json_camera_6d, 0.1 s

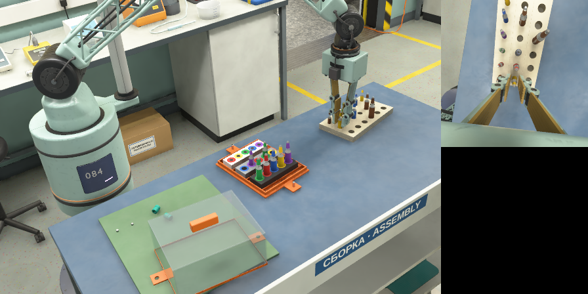R 410 -99 1630, 9 82 56, 68 36 -63, 23. Base. Camera 930, -9 -82 -56
{"arm": {"position": [0.410, -0.099, 1.630], "rotation": [0.725, -0.440, 0.530, 0.683, 0.362, -0.634], "gripper": 0.023}, "base": [0.000, 0.000, 0.000]}

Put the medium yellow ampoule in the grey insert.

{"arm": {"position": [0.409, -0.099, 1.629], "rotation": [0.725, -0.442, 0.529, 0.682, 0.355, -0.639], "gripper": 0.012}, "base": [0.000, 0.000, 0.000]}
